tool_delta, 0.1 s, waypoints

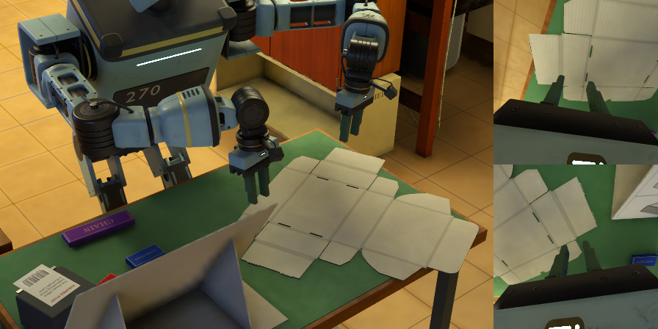R 22 1004 1462, 9 99 -6, -67 2 -74, 28. L 252 1024 1756, -9 99 -6, -59 -10 -80, 43. Base. Camera 1145, 0 54 84, 100 0 0

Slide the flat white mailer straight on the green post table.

R499501499 L508471501512504496500
